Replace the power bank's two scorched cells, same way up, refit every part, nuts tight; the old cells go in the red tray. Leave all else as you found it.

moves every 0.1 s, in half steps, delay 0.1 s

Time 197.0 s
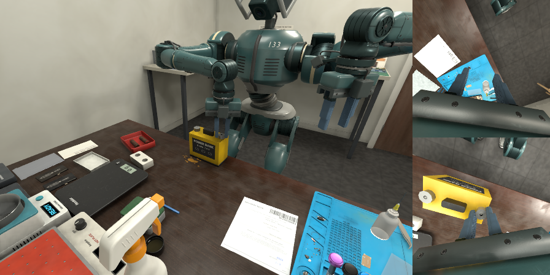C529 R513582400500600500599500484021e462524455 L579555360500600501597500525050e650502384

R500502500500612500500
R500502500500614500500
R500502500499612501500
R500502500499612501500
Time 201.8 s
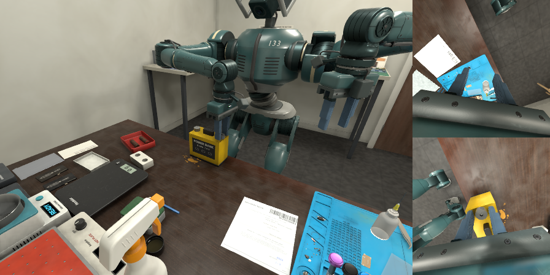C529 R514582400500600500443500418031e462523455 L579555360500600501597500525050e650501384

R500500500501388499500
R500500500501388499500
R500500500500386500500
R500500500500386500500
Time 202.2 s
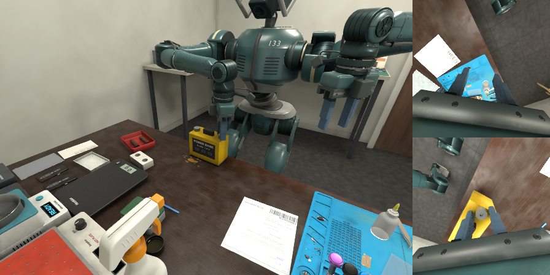C529 R514582400500600500524500403031e462523455 L579555360500600501597500525050e650501384

R500500500500388500500
R500500500500386500500
R500500500500388500500
R500500500501386499500
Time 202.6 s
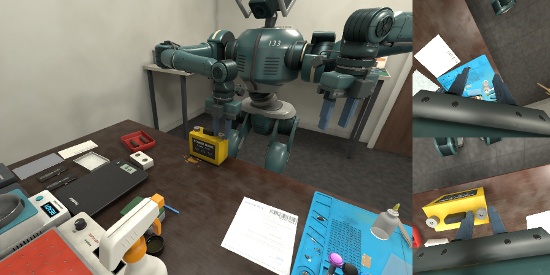C529 R513582400500600500588500453031e462524456 L579555360500600501597500525050e650501384

R500500500501390499500
R500500500500406500500
R500500500500428500500
R500500500500460500500
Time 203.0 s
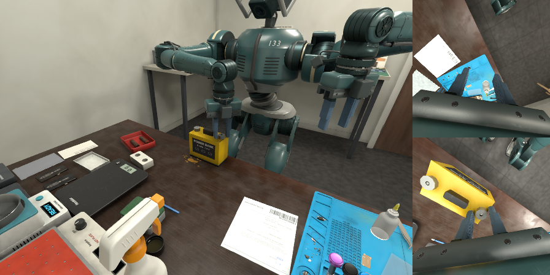C529 R513582400500600500597500526031e462524456 L579555360500600501597500525050e650501384

R500500500500486500500
hold
hold
R500500500500502500479
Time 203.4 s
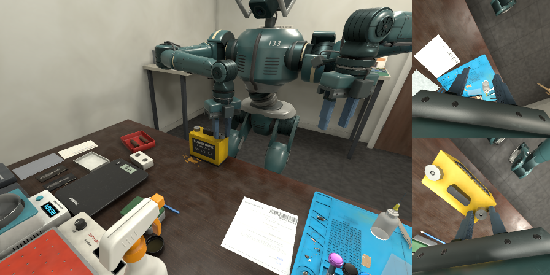C529 R513582400500600500593500537031e462524456 L579555360500600501597500525050e650501384

hold
hold
hold
R500500500500504500500
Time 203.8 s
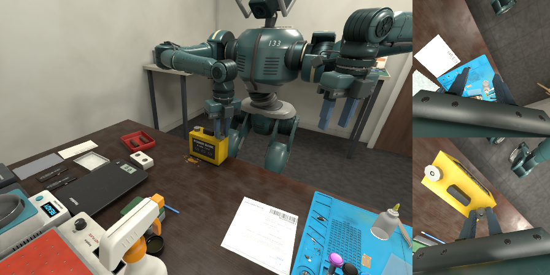C529 R513582400500600500593500537021e462524456 L579555360500600501597500525050e650501384

R500500500500528500500
R500500500500556500500
R500500500500584500500
R500500500499602501500
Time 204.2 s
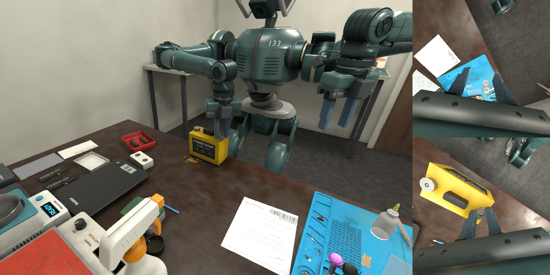C529 R513582400500600500600500509021e462524456 L579555360500600501597500525050e650501384

R500500500500612503500
R500500500500614500500
R500500500500612500500
R500500500500614500500
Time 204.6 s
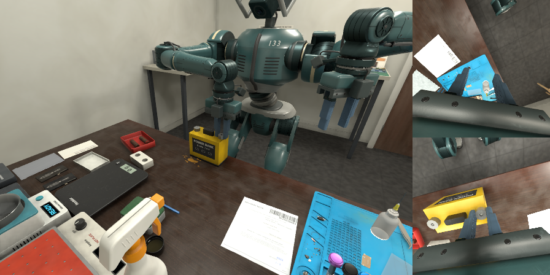C529 R514582400500600500574500433021e462525456 L579555360500600501597500525050e650501384

R500500500500614500500
R500500500499614501500
R500500500499614501500
R500500500500614500500e500496497
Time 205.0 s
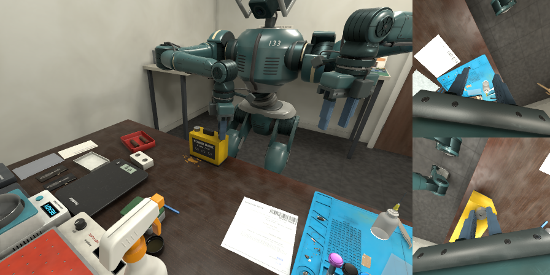C529 R514582400500600500499500400021e462525455 L579555360500600501597500525050e650501384

R500500500500614500500
R500500500500612500500
R500500500500614500500
R500500500499614501500
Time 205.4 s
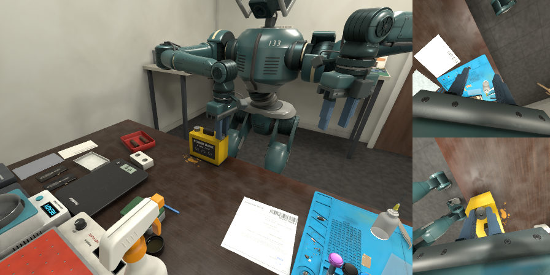C529 R514582400500600500424500435021e462524455 L579555360500600501597500525050e650501384

R500500500499612501500
R500500500500612500500
R500500500500614500500
R500500500500614503500e500494497
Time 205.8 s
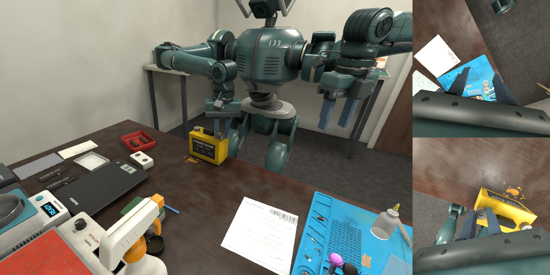C529 R513582400500600500401500513021e462525456 L579555360500600501597500525050e650501384

R500500500501614501500
R500500500500612500500
R500500500499612501500
R500500500500614500500
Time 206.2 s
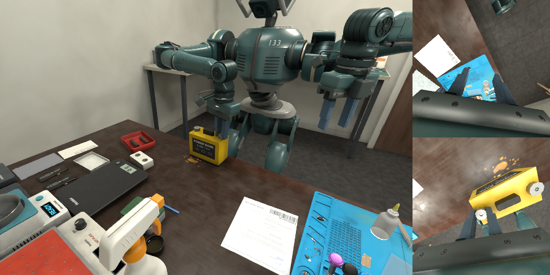C529 R513583400500600500444500583021e462524455 L579555360500600501597500525050e650501384

R500500500500614500500e501494499 Le501500501
R500500500500610500500
R500500500500594500500
R500500500500574500510
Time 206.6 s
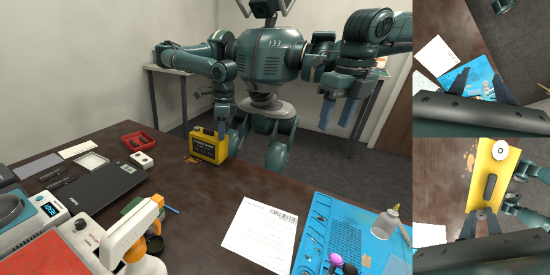C529 R513583400500600500522500598021e462524455 L579555360500600501597500525050e650501384

R500500500500542500500
hold
hold
R500500500500494500500
